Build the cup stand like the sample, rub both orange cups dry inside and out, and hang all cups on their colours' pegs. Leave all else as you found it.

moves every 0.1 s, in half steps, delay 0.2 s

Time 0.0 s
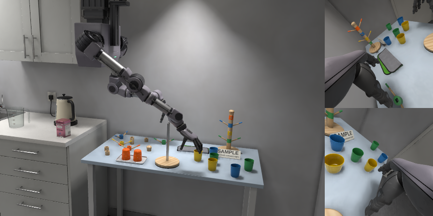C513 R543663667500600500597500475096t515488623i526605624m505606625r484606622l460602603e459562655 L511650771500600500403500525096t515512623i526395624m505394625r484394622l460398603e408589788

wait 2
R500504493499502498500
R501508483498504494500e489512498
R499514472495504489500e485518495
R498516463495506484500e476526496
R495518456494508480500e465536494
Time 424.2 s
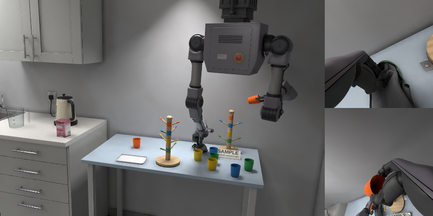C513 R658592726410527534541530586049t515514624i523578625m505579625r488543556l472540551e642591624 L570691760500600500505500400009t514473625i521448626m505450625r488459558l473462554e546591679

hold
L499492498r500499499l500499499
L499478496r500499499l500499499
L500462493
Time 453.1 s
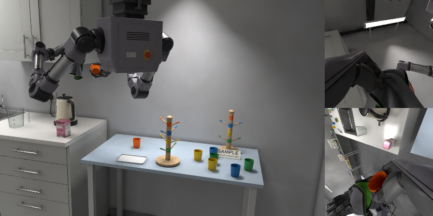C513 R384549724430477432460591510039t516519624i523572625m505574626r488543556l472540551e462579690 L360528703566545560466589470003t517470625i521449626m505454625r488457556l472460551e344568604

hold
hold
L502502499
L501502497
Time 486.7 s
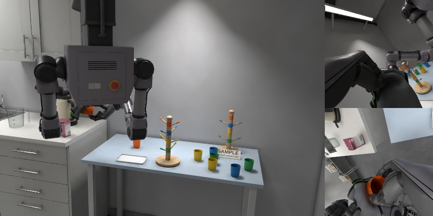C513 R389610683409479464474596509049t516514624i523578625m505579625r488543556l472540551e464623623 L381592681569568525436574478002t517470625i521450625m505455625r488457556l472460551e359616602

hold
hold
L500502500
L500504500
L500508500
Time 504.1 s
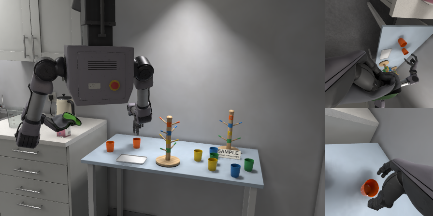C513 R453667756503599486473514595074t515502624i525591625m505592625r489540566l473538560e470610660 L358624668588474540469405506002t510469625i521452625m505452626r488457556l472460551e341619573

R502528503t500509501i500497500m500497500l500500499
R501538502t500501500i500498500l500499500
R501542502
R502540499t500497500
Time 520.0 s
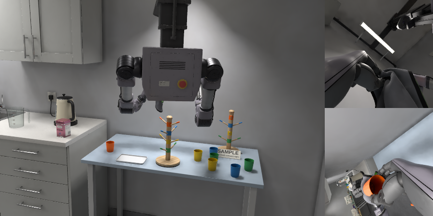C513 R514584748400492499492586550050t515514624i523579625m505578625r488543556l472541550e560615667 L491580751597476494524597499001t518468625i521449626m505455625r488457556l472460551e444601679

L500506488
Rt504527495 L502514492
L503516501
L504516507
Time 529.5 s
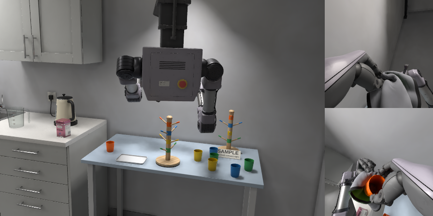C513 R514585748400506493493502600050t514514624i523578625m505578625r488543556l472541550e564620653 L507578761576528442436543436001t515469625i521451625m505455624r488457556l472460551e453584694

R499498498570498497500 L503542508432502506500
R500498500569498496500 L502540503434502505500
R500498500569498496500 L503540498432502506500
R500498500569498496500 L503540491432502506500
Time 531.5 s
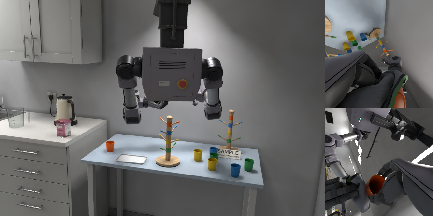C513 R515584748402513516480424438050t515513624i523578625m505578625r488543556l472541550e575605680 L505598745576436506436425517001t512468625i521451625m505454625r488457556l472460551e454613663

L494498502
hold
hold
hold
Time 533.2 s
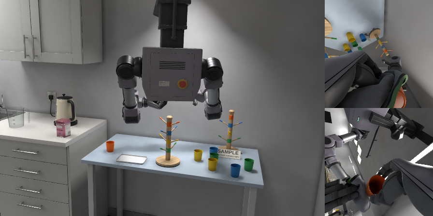C513 R515584748402514514481417448050t514513624i523578625m505578625r488543556l472541550e575607678 L505598747576435498435424507001t512468625i521451625m505454625r488457556l472460551e453611667

R500502500433502503500 L502490537567496497500
R501502502431502504500 L502486537569496496500
R501502502431502504500 L503482534569496496500
R499504503428502504500 L502476532569496496500
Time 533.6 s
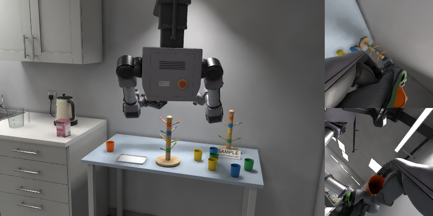C513 R514584748402516509483402487049t514514624i523578625m505578625r488543556l472541550e577611671 L505598753574440472433430474001t513468625i521451625m505454625r488457556l472460551e452603678

R499502503428504504500 L501474528568496499500
R499502503430504503500 L502472525568496499500
R500502500430504503500 L501468521572496496500
R501500502431504504500 L501468516569498496500
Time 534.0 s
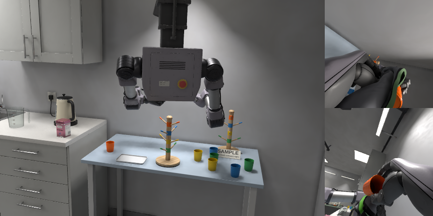C513 R514584748401516502486408537050t514514624i523578625m505578625r488543556l472541550e577616661 L505594759574458447433453443001t514468625i521451625m505454625r488457556l472460551e452592688

R501500502429504505500 L499466513569498496500
R499500503431504504500 L499464510569496496500
R498502501431504504500 L499464506569496496500
R498502501429504505500 L498462501569496496500
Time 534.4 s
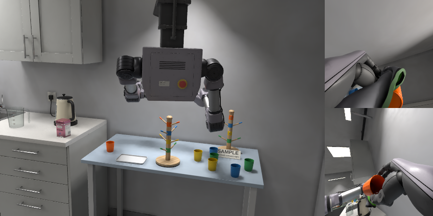C513 R515584748401513496489436576050t515513624i523578625m505578625r488543556l472541550e573619654 L505588762574485434433489427001t515468625i521451625m505454625r488457556l472460551e451583694

R498502501429504505500 L498462494569498496500
R501500502431504504500 L499464491569498496500
R501500502431502504500 L498466487571498495500
R499500503431502504500 L498468482569496496500
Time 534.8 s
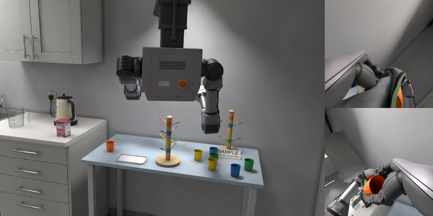C513 R514585748400507493492480598050t514513624i523578625m505578625r488543556l472541550e566620652 L505581762575516436435527429001t515468625i521450625m505455625r488457556l472460551e452583694

R498500501431502504500 L497470478568496494500
R500502500428502504500 L497472473568498494500
R500500500428502504500 L498476471569498496500
R500500500431504504500 L496480469569498496500
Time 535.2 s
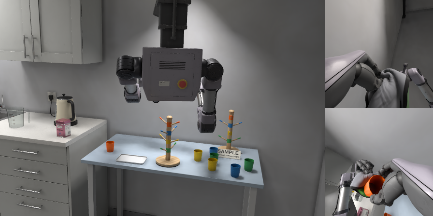C513 R514585748400501493493529595050t514513624i523578625m505578625r488543556l472541550e561619656 L504576758578542454438560450001t516468625i521450625m505455625r488457556l472460551e452588691

R500502500434504505500 L497484466566498495500
R500502500436502504500 L495488467563498495500
R500500500447500503500 L495494474550500496500
R500498500461500502500 L494498480538500497500
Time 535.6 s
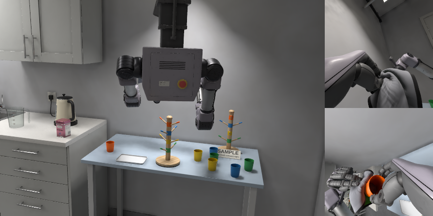C513 R515585748400495496494571571050t514513624i523578625m505578625r488543556l472541550e560616664 L504572753580557480440578483000t516468625i521450626m505456625r488457556l472460551e452595686

R500500500477500501500 L492500488522500497500
R498500501488500500500 L491502494512500500500
hold
L496500501
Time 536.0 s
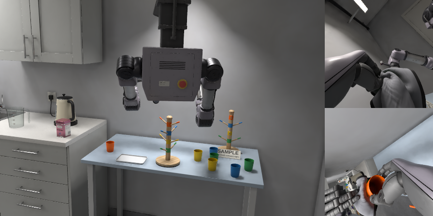C513 R515585748400493498493586551050t514513624i523578625m505578625r488543556l472541550e561614668 L502572750581559495442581503000t517468625i521450626m505456625r488457556l472460551e451597683

hold
hold
hold
hold
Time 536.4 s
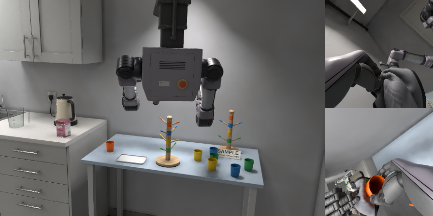C513 R514585748400493498493586550050t514513624i523578625m505578625r488543556l472541550e561614668 L501572750581559495441581504000t517468625i521450626m505456625r488457556l472460551e450597683

hold
hold
R500500500507500500500 L499502503494500499500
R500498500514500500500 L500504507486500500500
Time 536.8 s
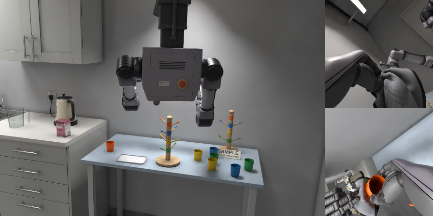C513 R514585748400493498493586550050t514513624i523578625m505578625r488543556l472541550e561614668 L501572750581559495441581504000t517468625i521450626m505456625r488457556l472460551e450597683

R500498500525500498500 L502504513475502502500
R500498500537498498500 L502506518463502502500
R500498500548498497500 L502510525452502503500
R500500500558498498500 L504512528443502504500
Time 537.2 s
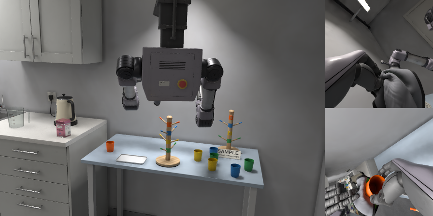C513 R515585748400495497494579561050t514513624i523578625m505578625r488543556l472541550e560616665 L501572751580558487441580493000t517468625i521450626m505456625r488457556l472460551e450595686

R498498501565498498500 L504516531436502504500
R500498500567498497500 L502518529432502506500
R500498500569498496500 L503524527432502506500
R500500500569498496500 L504526524431502504500
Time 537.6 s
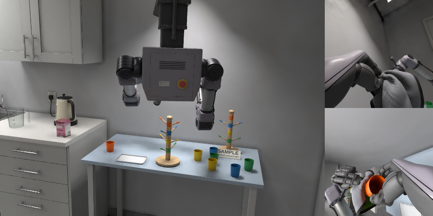C513 R514585748400499493494547588050t514513624i523578625m505578625r488543556l472541550e561619658 L502575756579549462439570462000t516468625i521450626m505456625r488457556l472460551e450589690

R500500500567498497500 L504528521433502503500
R500500500569498496500 L502530518434502505500
R500498500569498496500 L503534512432502506500
R502498499569498496500 L503534508432502506500
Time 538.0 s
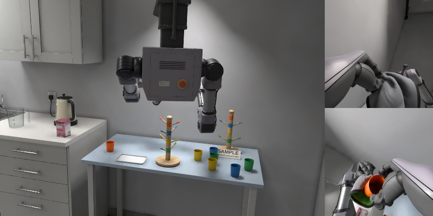C513 R514585748400505492492500600049t514513624i523578625m505578625r488543556l472541550e565620653 L502579760576527441436542436000t515468625i521450625m505455624r488457556l472460551e450584694

R502500499570498497500 L503538505431502504500
R500498500570498497500 L503538501432502506500
R500498500567498497500 L501536494434502505500
R500498500567498497500 L501534490434502505500
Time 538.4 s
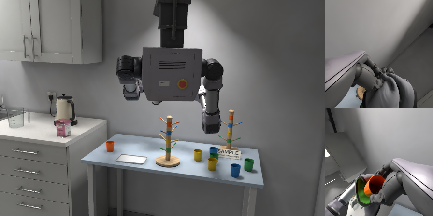C513 R515585748401511495490453588049t514513624i523578625m505578625r488543556l472541550e572619654 L503585762575497433434504425000t515468625i521450625m505455624r488457556l472460551e450584694

R500498500567498497500 L500534486434502505500
R500498500569498496500 L501532483431502504500
R499500498569498496500 L500528478431502504500
R499502498568496494500 L501526476434504505500
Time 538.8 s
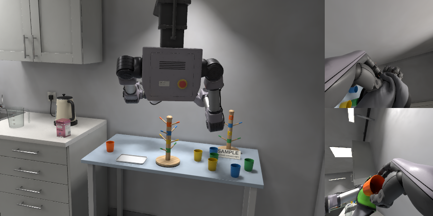C513 R515584748401515500488418555049t515513624i523578625m505578625r488543556l472541550e577617660 L503591760574469440433467434000t514468625i521450625m505455624r488457556l472460551e450591689

R499502498571496495500 L500524471431504504500
R499500498571496495500 L500518471431502504500
R499502498569498493500 L498516468431502504500
R499502498569498493500 L497512466431504504500
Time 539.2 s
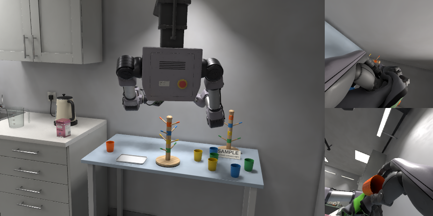C513 R515584748401516506485402510050t515513624i523578625m505578625r488543556l472541550e577613668 L503596755574446460433438459000t514468625i521450625m505455624r488457556l472460551e451601679

R497502499568496494500 L499506465433504503500
R497504499565496494500 L500502467437502505500
R497504499558498493500 L498504471444502505500
R499504498546498494500 L494508476457502507500
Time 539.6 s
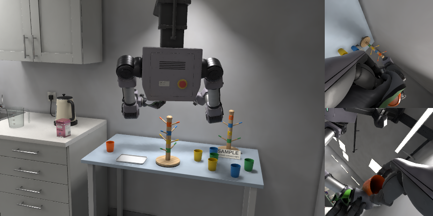C513 R515584748402514512482409463050t515514624i523578625m505578625r488543556l472541550e576608677 L502598750575435488434425494000t514467625i521450625m505455624r488457556l472460551e451610668

R499504498530498495500 L489512483472504509500
R500500500515498497500t501529494i499485498 L485516491486504511500
R500500500506498498500 L472516497494504513500
L460514500499504517500
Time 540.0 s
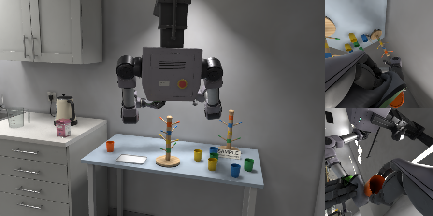C513 R515585748402513515480424438050t515513624i523578625m505578625r488543556l472541550e575605680 L501600746579439505439422516000t514467625i521450625m505455624r488457556l472460551e450613663

L443506504501504523500
L434500505502504525500
L434496505503504522500
L444496505500504519500
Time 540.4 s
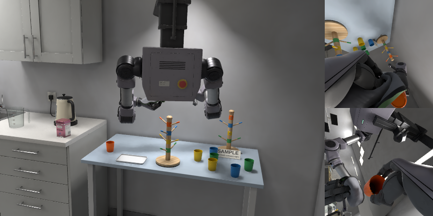C513 R515585748402513515481425437049t514514624i523578625m505578625r488543556l472541550e575605681 L492602746587450503451415518000t514467625i521450625m505455625r488457556l472460551e442611666

L460496505500502514500
L475498502501502509500
L488498500
hold
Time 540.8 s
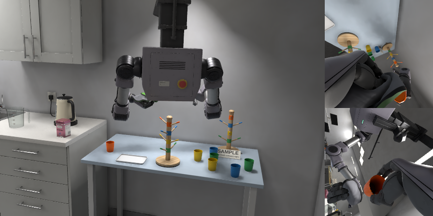C513 R514585748402513515480425437049t514514624i523578625m505578625r488543556l472541550e575605681 L481602746592461501462409519000t514467625i521450626m505455625r488457556l472460551e435609668

hold
hold
hold
R500490500 L481512479514498503500
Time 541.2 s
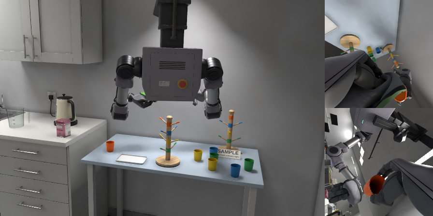C513 R515585748402513515480425437049t514514624i523578625m505578625r488543556l472541550e575605681 L481602746592462500463409518000t514467625i521450626m505455625r488457556l472460551e435608668

R500478500 L462524456531498504500
R499472498 L444536436544500505500
R500470500 L436540427552504507500
R500472500501500502500 L430542426558508508500
